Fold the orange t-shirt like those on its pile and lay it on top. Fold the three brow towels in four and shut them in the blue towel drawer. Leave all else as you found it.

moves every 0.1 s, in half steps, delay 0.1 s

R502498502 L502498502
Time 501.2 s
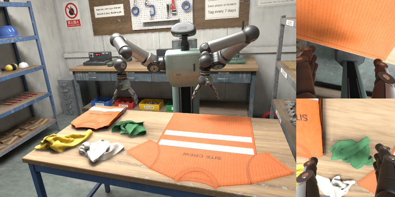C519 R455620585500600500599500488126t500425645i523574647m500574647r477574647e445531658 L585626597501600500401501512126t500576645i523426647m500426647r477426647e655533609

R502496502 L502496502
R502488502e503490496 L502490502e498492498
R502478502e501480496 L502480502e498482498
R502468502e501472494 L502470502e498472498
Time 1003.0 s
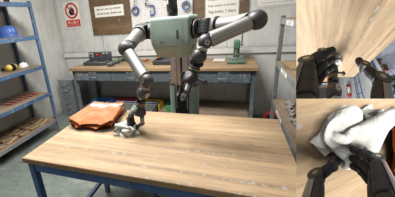C519 R469653567469594517418465546012t500485645i523517646m500515646r477515646e464540606 L540603541459591492489487401045t500532645i523470647m500470647r477470647e638511555

R497500506t500505500i500496500m500495500r500496500
Rt500505500i500496500m500495500r500495500
R499500504t500506500i500496500m500495500r500495500
Ri500495500m500494499r500495500
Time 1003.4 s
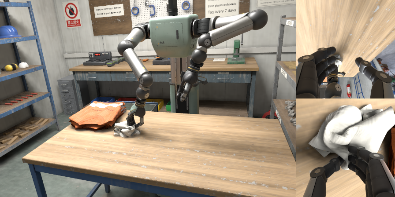C519 R468653567469594517418465546005t500489645i523514646m500512647r477511647e464539606 L540603541459591492489487401045t500532645i523470647m500470647r477470647e638511555

Rt500502499m500493499r500494500
Ri500495500m500497499r500494500
Ri500494499r500493499
Ri500494500r500492499
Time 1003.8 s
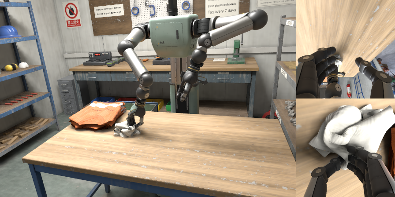C519 R468653567469594517418465546005t500489646i523512647m500511648r477508648e464539606 L540603541459591492489487401045t500532645i523470647m500470647r477470647e638511555

Ri500493500
Rt500505498i500498499m500496498r500496498
Rt500511495i500495497m500493497r500494496
Rt500517492i500492495m500490496r500491495
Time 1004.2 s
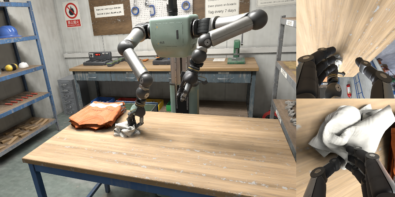C519 R468653567469594517418465546005t500488646i523510648m500511647r477504648e464539606 L540603541459591492489487401045t500532645i523470647m500470647r477470647e638511555

Rt500520491i500490496m500488496r500489495
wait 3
Rm500488495
R500496502498500498500 L499498504502500502500
R500486502495502493500 L497496504503500509500
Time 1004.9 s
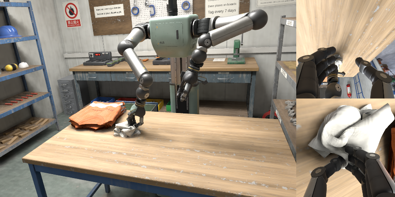C519 R468653567469594517418465546003t500490646i523508646m500511648r477503647e464539606 L540603541459591492489487401045t500532645i523470647m500470647r477470647e638511555

R500474502494502489500 L497496506502500513500
R500466502494502489500r500491496 L495494507502498513500
R500460500494502491500 L494494509503498515500
R502456500494502491500 L494494509503500515500
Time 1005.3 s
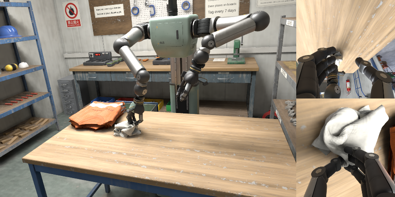C519 R468648567475596514417472548003t500491645i523505646m500511648r477501646e456535608 L539603542453588494491488401045t500532645i523470647m500470647r477470647e643513558

R500452500494502489500 L494494509502500513500
R500450500496502489500 L490492508502498513500
R498448500496502489500 L490492510503498515500
R498448500494502491500 L490494510503500515500
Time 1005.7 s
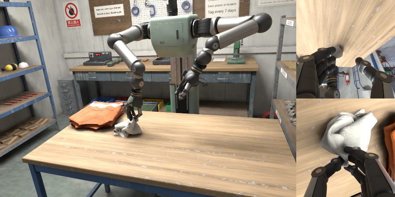C519 R469638566483598510416480550003t500491645i523505646m500511647r477501646e448528611 L538601543444583495493489401045t500532645i523470647m500470647r477470647e647516561

R500448500493502493500 L490492510501500514500
R502446500492502497500e480460511 L490492510502498513500
R502440500490502498500e488446510 L490492512504498513500
R500434500490504500500e488442512 L490492512503500515500
